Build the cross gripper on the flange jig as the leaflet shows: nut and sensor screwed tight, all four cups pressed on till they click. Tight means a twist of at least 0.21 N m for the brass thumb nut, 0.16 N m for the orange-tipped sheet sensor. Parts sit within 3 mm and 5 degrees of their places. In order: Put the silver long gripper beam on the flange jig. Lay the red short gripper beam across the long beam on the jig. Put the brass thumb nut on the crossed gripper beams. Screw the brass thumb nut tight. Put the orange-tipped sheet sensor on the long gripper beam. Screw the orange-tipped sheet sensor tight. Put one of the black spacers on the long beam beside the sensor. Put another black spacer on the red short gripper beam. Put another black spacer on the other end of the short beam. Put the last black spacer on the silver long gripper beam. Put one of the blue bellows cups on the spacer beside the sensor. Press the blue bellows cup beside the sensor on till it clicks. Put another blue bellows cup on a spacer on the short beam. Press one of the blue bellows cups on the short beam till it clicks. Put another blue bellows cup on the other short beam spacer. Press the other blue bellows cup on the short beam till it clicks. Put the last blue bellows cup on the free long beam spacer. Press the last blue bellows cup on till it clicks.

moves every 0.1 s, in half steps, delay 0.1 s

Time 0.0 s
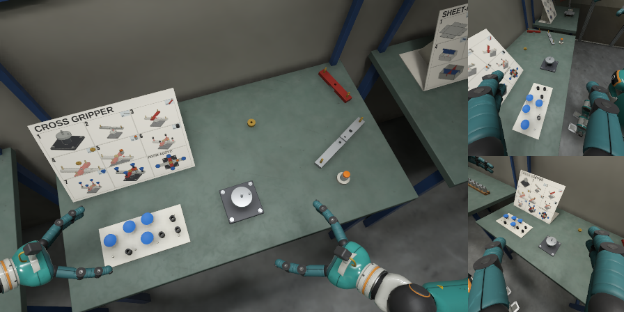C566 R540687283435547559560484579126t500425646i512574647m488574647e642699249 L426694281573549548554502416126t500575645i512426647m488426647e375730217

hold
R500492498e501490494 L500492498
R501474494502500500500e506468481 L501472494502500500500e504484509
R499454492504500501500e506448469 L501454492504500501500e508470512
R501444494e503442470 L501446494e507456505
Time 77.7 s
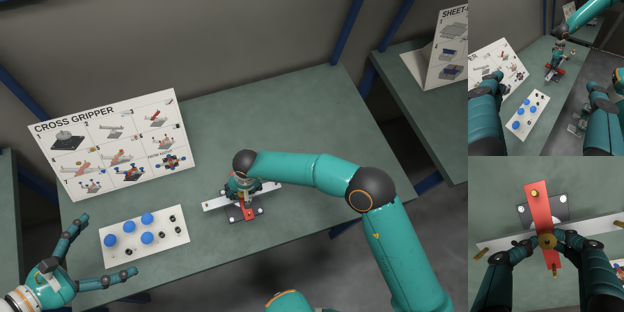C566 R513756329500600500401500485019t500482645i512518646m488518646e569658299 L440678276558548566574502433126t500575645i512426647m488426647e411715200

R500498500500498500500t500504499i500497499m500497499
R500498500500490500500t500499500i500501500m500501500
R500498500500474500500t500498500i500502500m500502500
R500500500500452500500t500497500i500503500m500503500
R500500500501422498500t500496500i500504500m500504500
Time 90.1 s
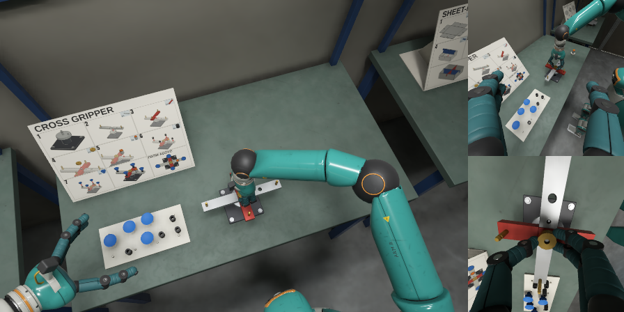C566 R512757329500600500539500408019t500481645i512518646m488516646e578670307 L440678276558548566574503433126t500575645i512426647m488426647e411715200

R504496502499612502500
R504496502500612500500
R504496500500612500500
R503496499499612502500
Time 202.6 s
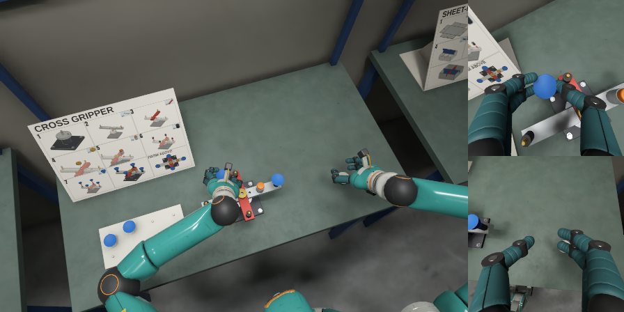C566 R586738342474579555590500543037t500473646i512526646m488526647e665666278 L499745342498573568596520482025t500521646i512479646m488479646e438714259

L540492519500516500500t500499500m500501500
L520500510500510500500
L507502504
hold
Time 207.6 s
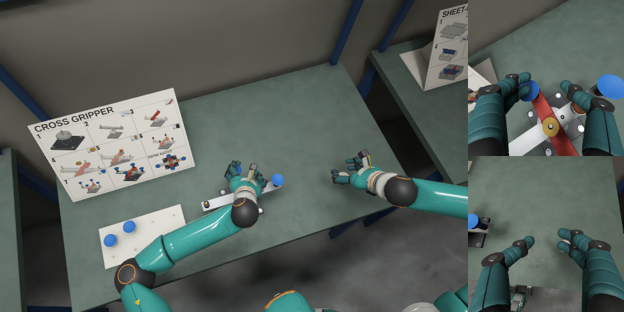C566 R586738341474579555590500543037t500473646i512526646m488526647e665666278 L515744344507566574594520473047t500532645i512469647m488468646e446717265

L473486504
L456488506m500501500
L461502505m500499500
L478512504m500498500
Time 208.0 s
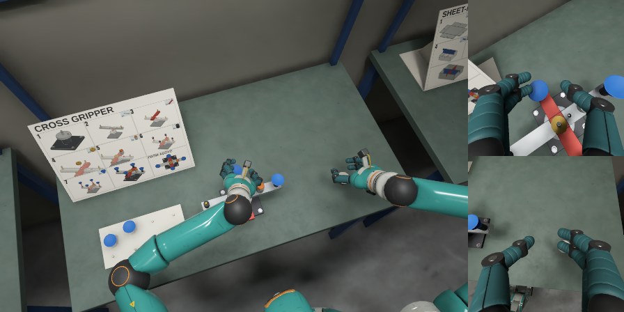C566 R586737341474579556590500543037t500473646i512526646m488526647e665666278 L509742345508567573594519473045t500532645i512469647m488471647e442715262

L492522503
L499530502
L500522500
hold
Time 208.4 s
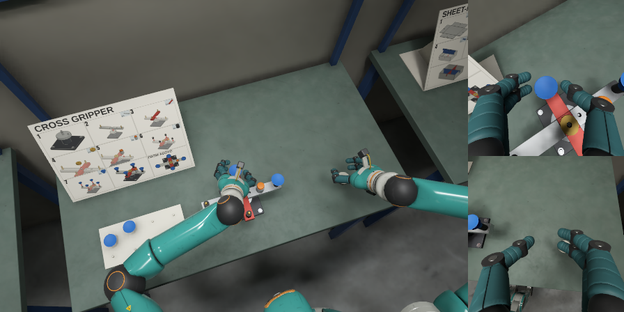C566 R586738342474579556590500543037t500473646i512526646m488526647e665666278 L507746345508568573594519473046t500532645i512469647m488469647e441717261

hold
hold
L500502500t500496500i500505500m500505500
L500504500t500490500i500506500
Lt500495500m500505500
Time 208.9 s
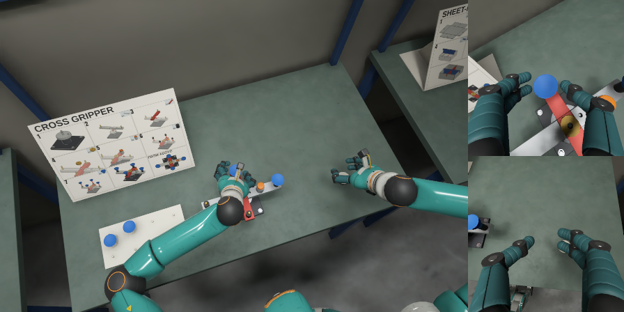C566 R586738342474579556590500543037t500473646i512526646m488526647e665666278 L507747345508567573594519473043t500530645i512470647m488471647e441717260

L501504498t500495500i500506500m500505500
L501504498t500497500i500506500m500505500
L500504500t500497499i500503499m500502499
L502500501t500492498i500506498m500506498
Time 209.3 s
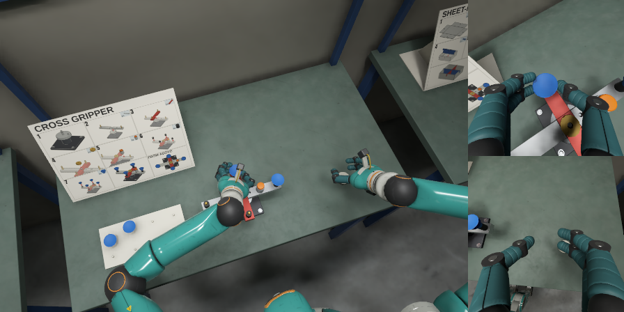C566 R586738342474579556590500543037t500473646i512526646m488526647e665666278 L507748345508567573594519473029t500524645i512477647m488477647e441718260

L500498500t500498500i500502500m500502500
L500494500t500496499i500505499m500504499
L500490500t500494498i500505499m500507499
Lm500506499
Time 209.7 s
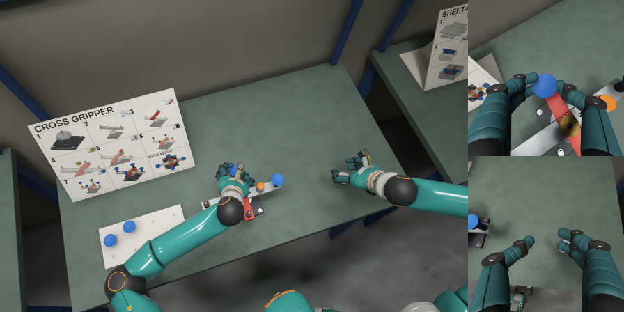C566 R586738342474579555590500543037t500473646i512526646m488526647e665666278 L507747345508568573594519473025t500522645i512481646m488478646e441718261

Lt500493498i500504499
Lt500494498i500503499
Lt500495499i500502500m500504499
Lt500497499i500501500m500502499
L500498500t500499500i500499500m500501500
L500502500t500500499m500499500
Lt500501500i500497500m500498500
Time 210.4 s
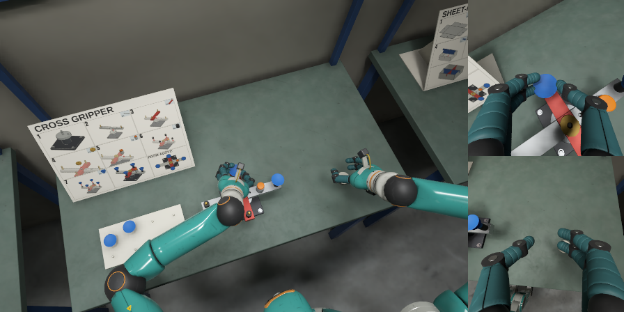C566 R586737342474579556590500543037t500473646i512526646m488526647e665666278 L507747345508567573594519473025t500523646i512483646m488479647e441717261

L500502500t500502499i500496500m500496499
Lt500504500i500495500m500495500
Lt500509500i500489501m500490500
Lt500509500m500490500
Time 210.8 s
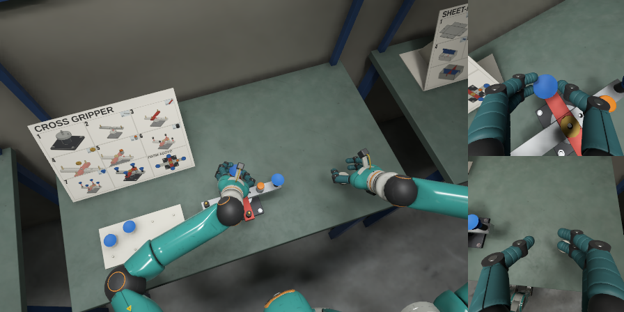C566 R586738342474579556590500543037t500473646i512526646m488526647e665666278 L507747345508567574594519473035t500528645i512477646m488474647e441717260

Lt500505500i500492501m500493500
Lt500501500m500498500
Lm500501500
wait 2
L500478500
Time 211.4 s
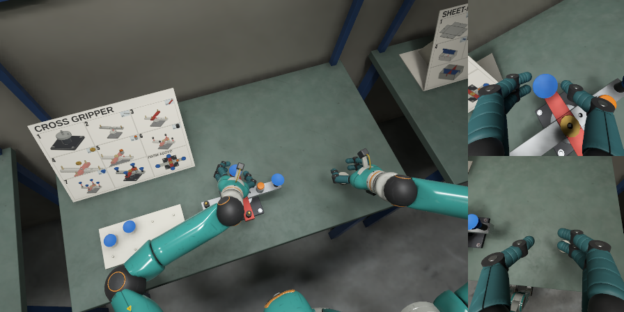C566 R586738342474579555590500543037t500473646i512526646m488526647e665666278 L507747345508567573594519473046t500533645i512470647m488468647e441718260

L495456497500498500500
L471460487499490502500
L443480475497482501500
L423500466498476499500e462506464
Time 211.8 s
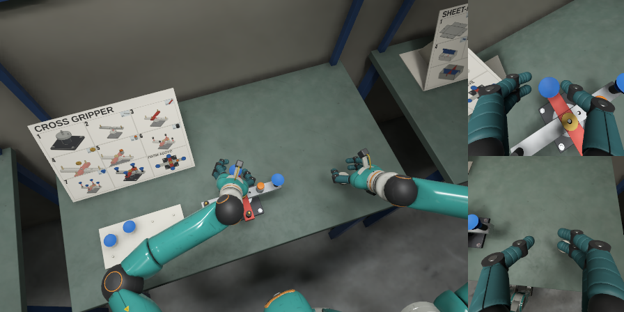C566 R586738342474579555590500543037t500473646i512526646m488526647e665666278 L505741344505568573595519476046t500532645i512470647m488468647e440714260

L410516460498472499500
L407526458497470501500
L409526459497468501500
L410526460497470501500
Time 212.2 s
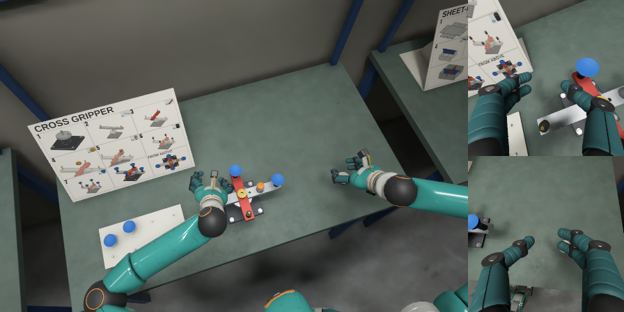C566 R586738342474579555590500543037t500473646i512526646m488526647e665666278 L483744334489569571598518498046t500532645i512470647m488469647e428716248

L409526459496470500500
L407528458496470500500
L409528459497470501500
L409526459497470501500
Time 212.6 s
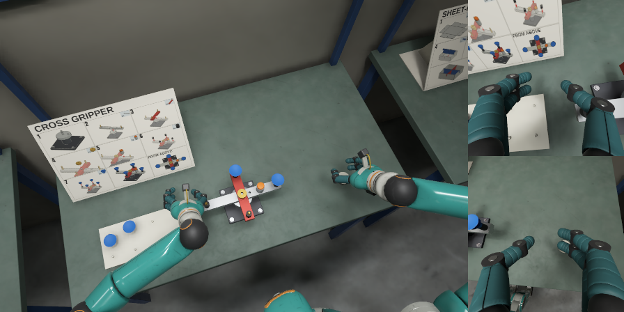C566 R586738342474579555590500543037t500473646i512526646m488526647e665666278 L462750325473571565596518520046t500532645i512470647m488468647e421716237

L410524460497470501500
L409526459497470501500
L408526461498470499500
L411524463498470499500
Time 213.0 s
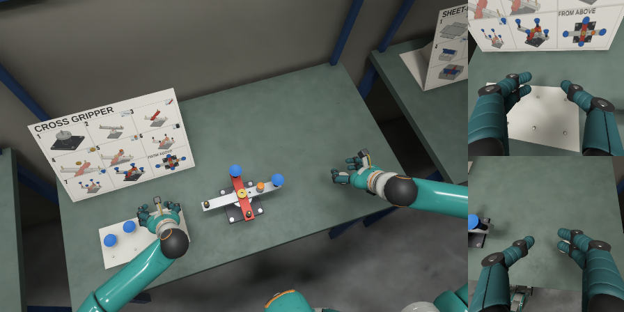C566 R586738342474579555590500543037t500473646i512526646m488526647e665666278 L442756316459572556589518541046t500532645i512470647m488469647e415715225

L419522465497472501500
L436520471497478501500
L455514479497486501500
L476506490500492500500
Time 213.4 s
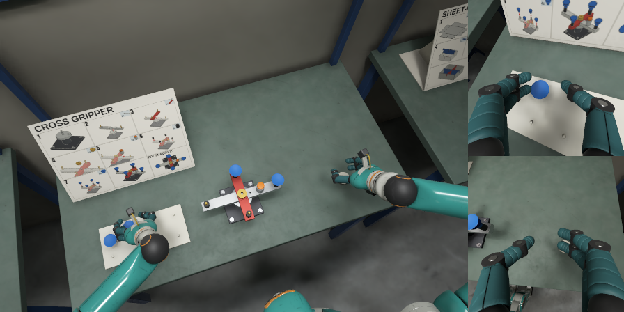C566 R586738342474579555590500543037t500473646i512526646m488526647e665666278 L425760309450573547580519556046t500532645i512470647m488469647e413714219

hold
L500500500
hold
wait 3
L502516501
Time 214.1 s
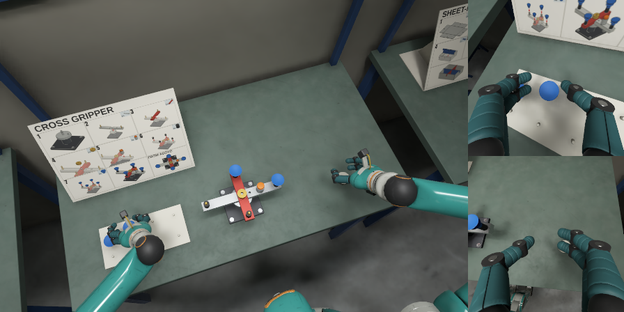C566 R586738342474579555590500543037t500473646i512526646m488526647e665666278 L423761308449573546579519558046t500532645i512470647m488469647e413714218

L503530499
L503540499
L500538500499500502500
L500524500
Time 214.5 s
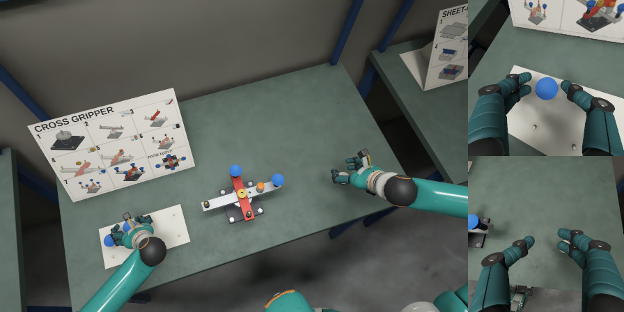C566 R586738342474579555590500543037t500473646i512526646m488526647e665666278 L424768308449573546579519558046t500532645i512470647m488469647e414717218

L500506500500500500500
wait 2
L500502500t500496500i500504500m500504500
Lt500490500i500505500m500510500
L500502500t500493500i500505500m500510500
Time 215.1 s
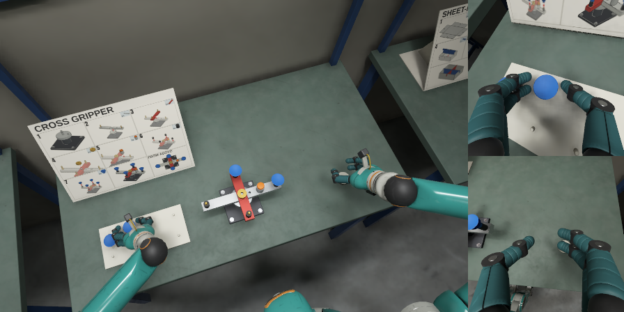C566 R586738342474579556590500543037t500473646i512526646m488526647e665666278 L424770308449573545579519558045t500532645i512470647m488469647e414719218

L500502500t500495500i500505500m500505500
Lt500497500i500505500m500503500
Li500502499
Lt500494499i500504499m500505499
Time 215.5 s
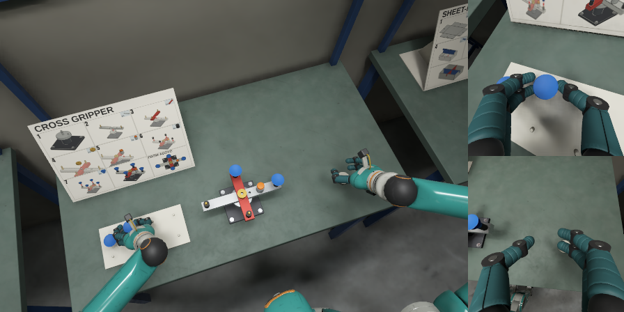C566 R586738342474579555590500543037t500473646i512526646m488526647e665666278 L424770308449573545579519558030t500524645i512476647m488477647e414719218

Lt500493498i500504499m500506499
L500496500t500496499i500502500m500504499
L503478499m500504499
L511458501500502500500t500498500
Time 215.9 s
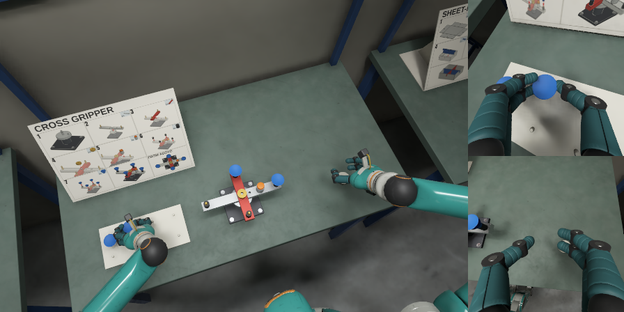C566 R586738342474579555590500543037t500473646i512526646m488526647e665666278 L424769308449573545579519558025t500521645i512480646m488478647e414718218

L541454503500512500500
L572462504500524500500
L590466504500532500500t500497499
L596468507500534500500
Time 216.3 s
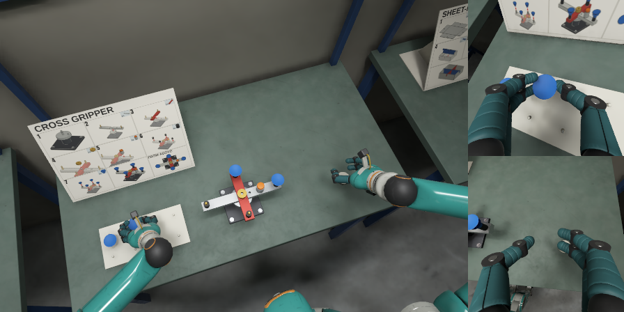C566 R586738342474579555590500543037t500473646i512526646m488526647e665666278 L432761308453573550584519551025t500521645i512480646m488478647e414716220

L597468517500534500500t500498499
L595468525498532499500t500499500m500503500
L595462529498532499500
L597458530501534498500i500499500
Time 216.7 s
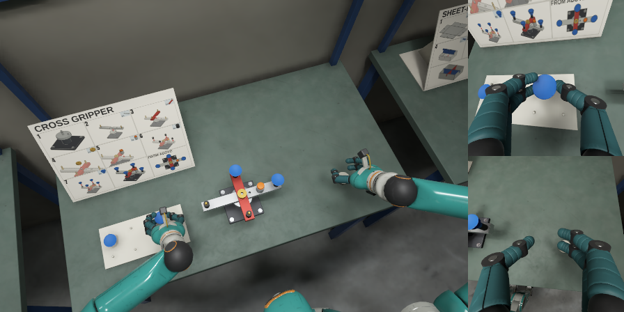C566 R586738341474579555590500543037t500473646i512526646m488526647e665666278 L454754312467573560594520528025t500521645i512480646m488479647e416716228

L601456528501534498500
L601456523500532500500m500502499
L604468516500532500500
L605482510500534500500
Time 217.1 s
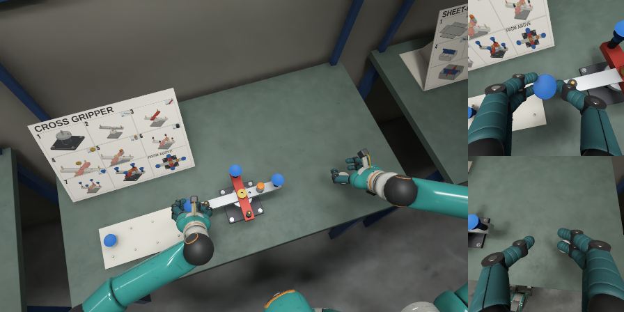C566 R586738341474579556590499543037t500473646i512526646m488526647e665666278 L477744318483573567598520503026t500522646i512479646m488479647e423714241

L607494502501534498500t500499500
L605504494501534498500
L598508477500532500500
L587504464500530500500
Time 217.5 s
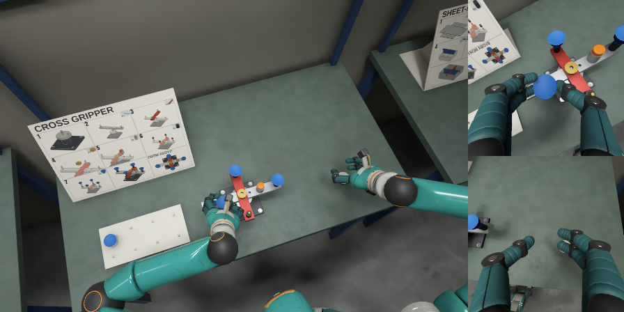C566 R586738342474579555590500543037t500473646i512526646m488526647e665666278 L503743317503573569595520475026t500522646i512479646m488479647e433716254

L568502473500524500500
L547500493499516497500
L526500502499508497500
L511502501
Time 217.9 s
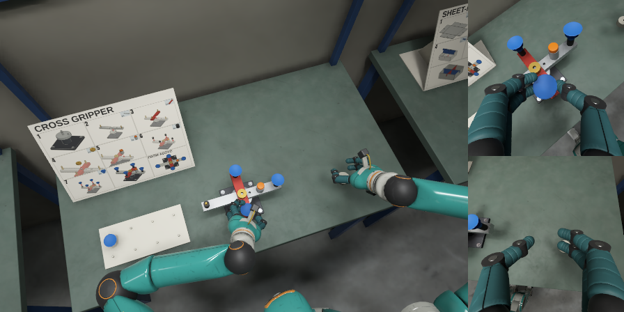C566 R586738341474579556590500543037t500473646i512526646m488526647e665666278 L516743313513573567590520461026t500522646i512479646m488479647e437717257

hold
hold
hold
hold
hold
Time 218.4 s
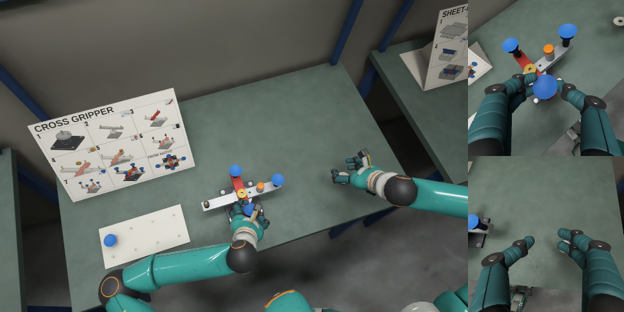C566 R586738342474579555590500543037t500473646i512526646m488526647e665666278 L518743313514573567590519460026t500522646i512479646m488479647e438717258

L499506497509500500500
L497512496514500498500m500502500
L497510496510500498500
L498506499
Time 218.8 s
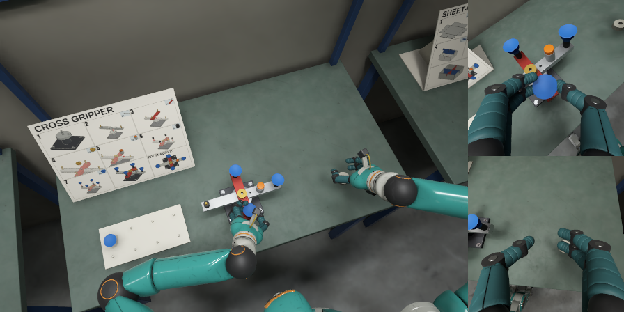C566 R586738341474579555590500543037t500473646i512526646m488526647e665666278 L517745313515568572590521462026t500522646i512479646m488478647e437720256

L500508500
L500508500
L500508500
L500508500
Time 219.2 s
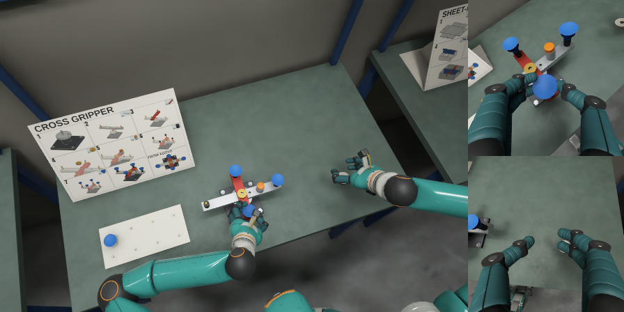C566 R586738342474579555590500543037t500473646i512526646m488526647e665666278 L517746313515568572590521462026t500522646i512479646m488478647e437721255

hold
L500502500
hold
hold
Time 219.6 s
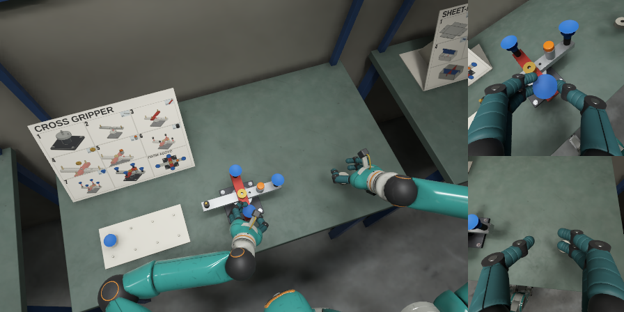C566 R586738342474579555590500543037t500473646i512526646m488526647e665666278 L517747313515568572590521462026t500522646i512479646m488478647e437722255

Lt500499500m500501500
Lt500499500m500501500
Lt500502500i500498500m500498500
Lt500503500i500497500m500497500
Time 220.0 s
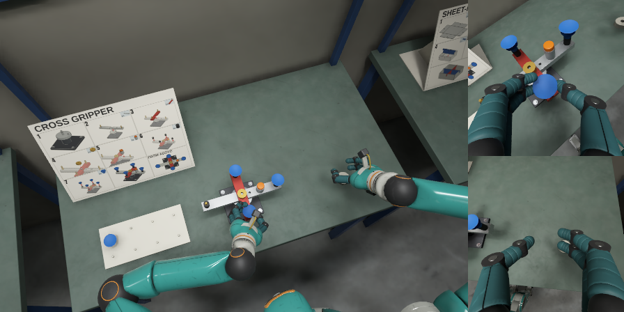C566 R586738342474579555590500543037t500473646i512526646m488526647e665666278 L517747313515568572590521462027t500523646i512478646m488478647e437722255

Lt500505500i500495500m500495500
Lt500508499i500492500m500492499
Lt500507499
hold
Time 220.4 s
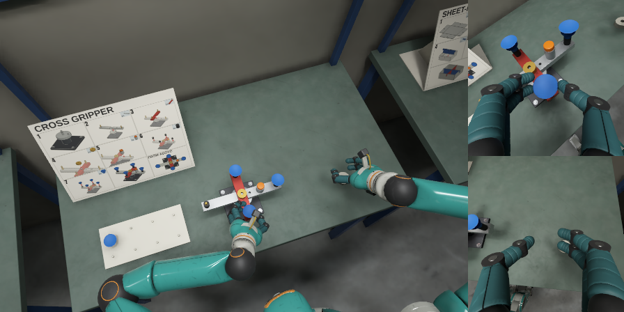C566 R586738342474579555590500543037t500473646i512526646m488526647e665666278 L517747313515568572590521462039t500529646i512473646m488472647e437722255

hold
hold
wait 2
L500486500
L503472499
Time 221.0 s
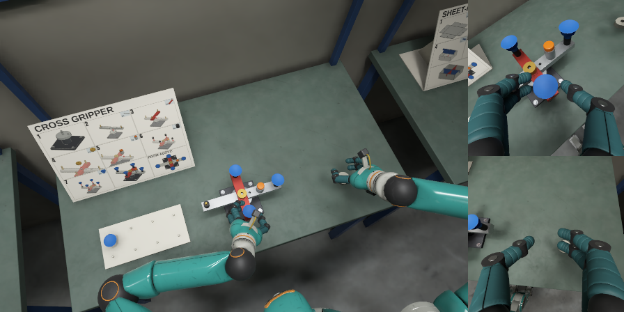C566 R586738342474579555590500543037t500473646i512526646m488526647e665666278 L517747313515568572590521462045t500532645i512470646m488469646e437722255

L508474497
L519488494
L532498490
L538504488
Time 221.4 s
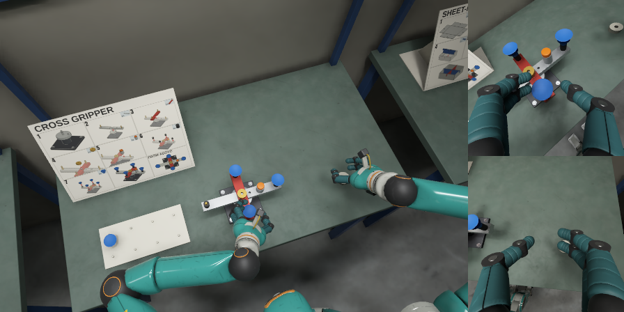C566 R586738342474579555590500543037t500473646i512526646m488526647e665666278 L521743311515568572590521462045t500532645i512470646m488469646e440719259

L527510492
L510514498
L502516501
L499520502
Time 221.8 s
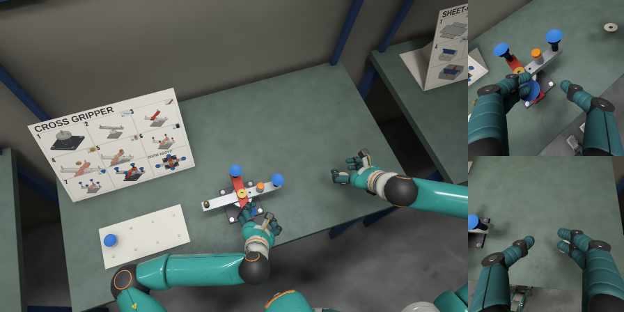C566 R586738341474579556590500543037t500473646i512526646m488526647e665666278 L525744310514567573590522462046t500532645i512470646m488468646e443721261

L499522502498500499500
Lm500502501
Lm500502502
Lm500503502
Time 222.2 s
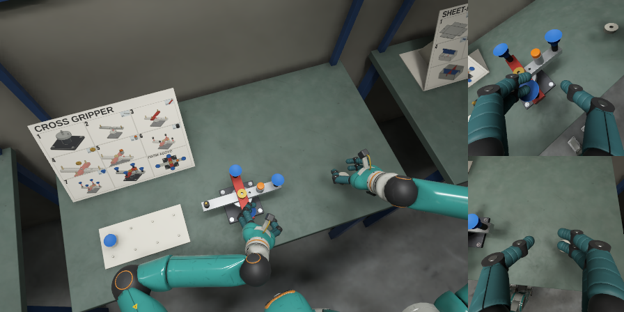C566 R586738341474579555590500543037t500473646i512526646m488526647e665666278 L525744310514566574590523462047t500532645i512470646m488467645e444721261

hold
Lm500504502
L496516503m500504502
L496504503m500504503
L492492503
L475488509m500504502
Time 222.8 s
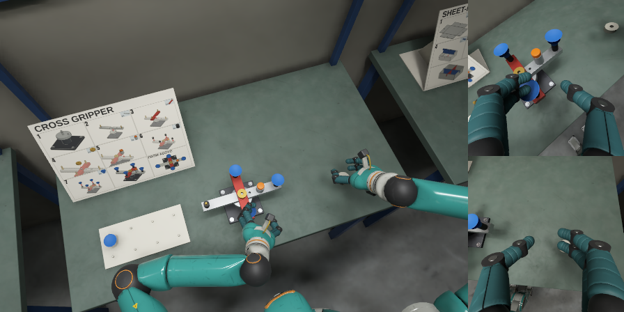C566 R586738341474579555590500543037t500473646i512526646m488526647e665666278 L525744310514567573590523462046t500532645i512470646m488468647e444721262

L459490514m500501500
L463500510m500499498
L478508507m500498498
L491520504
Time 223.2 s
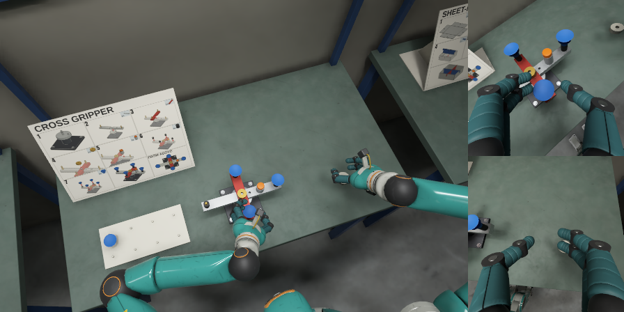C566 R586737341474579556590500543037t500473646i512526646m488526647e665666278 L518743312515567572590521462045t500532645i512470646m488471647e437719257

L497530501
L501522498m500499500
hold
hold
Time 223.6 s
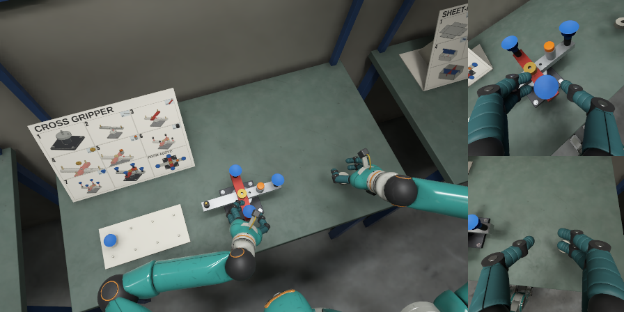C566 R586738342474579556590500543037t500473646i512526646m488526647e665666278 L517747313515567572590521462045t500532645i512470646m488470646e437722255

hold
L500502500t500496500i500503500m500504500
L500504500t500490500i500509500m500505500
hold
L500504500t500495500i500504500m500505500
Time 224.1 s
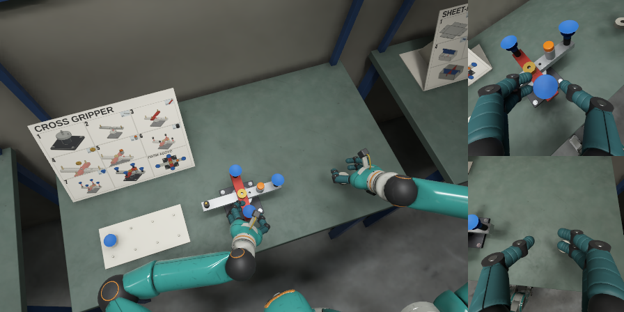C566 R586738342474579556590500543037t500473646i512526646m488526647e665666278 L517747313515567572590521462036t500527645i512474646m488473646e437722255

Lt500497500i500503500m500505500
Lt500501500m500505500
Lt500496500i500502500m500501500
L500498500t500492498i500505499m500503499
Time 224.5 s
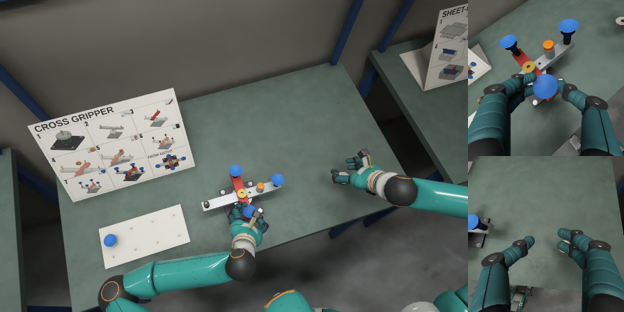C566 R586738342474579556590500543037t500473646i512526646m488526647e665666278 L517748313515567572590521462028t500523645i512478646m488478647e437722255

L500494500t500486496i500509498m500507498
L499490502t500488496i500508498
Lt500491497i500505499
Lt500493498i500501500m500504499
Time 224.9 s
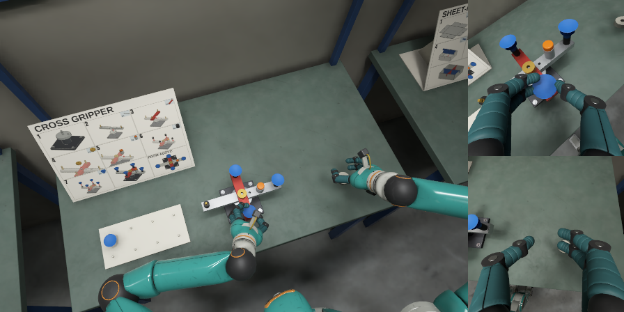C566 R586738342474579555590500543037t500473646i512526646m488526647e665666278 L517748313515568572590521462023t500521645i512483645m488478646e437722255

Lt500495498i500499500m500502499
Lt500496499m500501500
Lt500497499
L497498501t500499500m500501500
L500500500t500500499m500499500
L500500500t500501500i500498500m500498500
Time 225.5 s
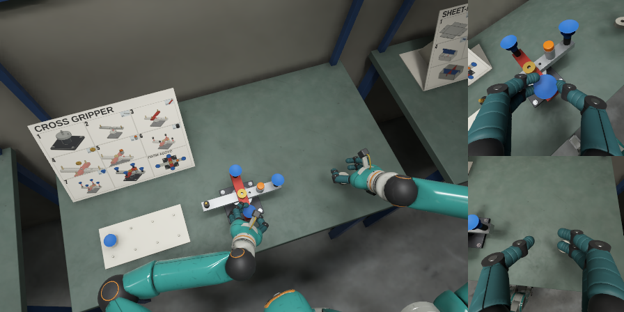C566 R586737341474579556590500543037t500473646i512526646m488526647e665666278 L517747313515567572590521462025t500523646i512482645m488478647e437722255

Lt500502500i500497501m500496500
Lt500504500i500495500m500495500
Lt500509500i500489501m500489500
Lm500492500
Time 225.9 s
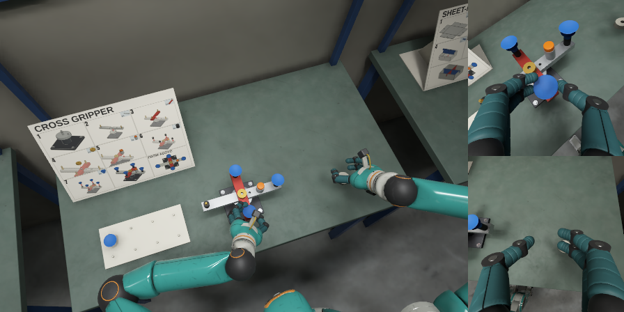C566 R586738342474579555590500543037t500473646i512526646m488526647e665666278 L517747313515567572590521462035t500527646i512477646m488473647e437722255

Li500492501m500496500
L500502500t500502500
Li500498500
hold
hold
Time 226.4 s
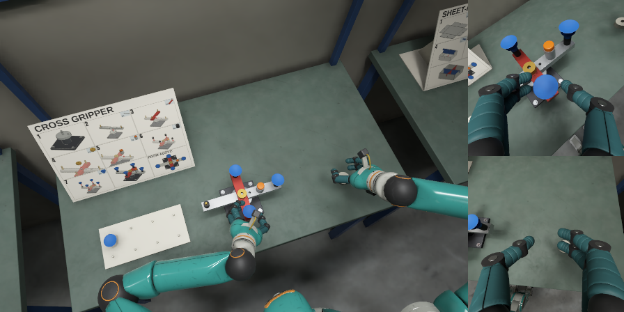C566 R586738342474579555590500543037t500473646i512526646m488526647e665666278 L517747313515567572590521462046t500533646i512470647m488468647e437722255

L498476499
L493454501
L468460510500492500500
L438482524498482499500
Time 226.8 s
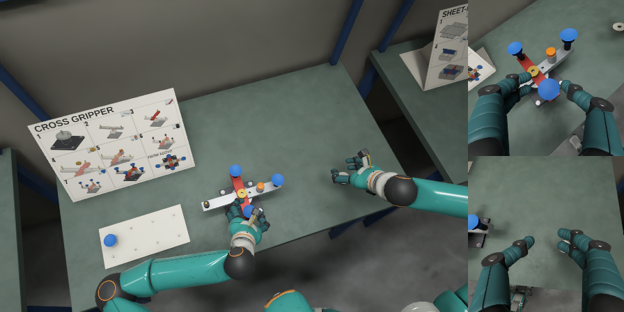C566 R586738342474579556590500543037t500473646i512526646m488526647e665666278 L514741314513567573591521464046t500533646i512469647m488468647e435717255

L413502536498476499500
L400516540498474499500
L391516527497474501500
L384510510497474501500
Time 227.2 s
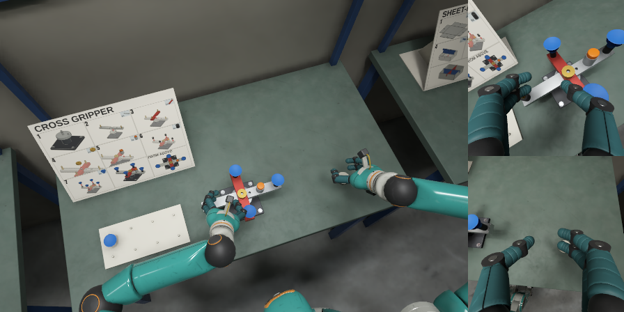C566 R586738342474579555590500543037t500473646i512526646m488526647e665666278 L496742321501569573596520479046t500533646i512469647m488468647e429716249

L384512494498474499500
L382520484498474499500
L384530476498474499500
L385536469498472499500
